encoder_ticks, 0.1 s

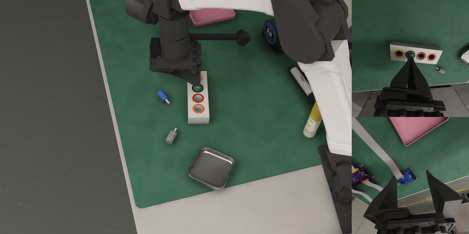R joints 0 27 71 84 90 6, 397 -294 120, -5 -1 -100, 9 100 -1, 75. L joints 39 32 81 68 90 32, 328 52 46, -2 1 -100, 13 99 1, 2. Camera 409 657 770, -3 -58 -81, -100 6 -1
2052,2358,2860,3005,3076,2112,75,2493,2409,2972,2827,3070,2407,2

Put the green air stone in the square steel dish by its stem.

2052,2358,2860,3005,3076,2112,75,2493,2409,2961,2840,3070,2407,0
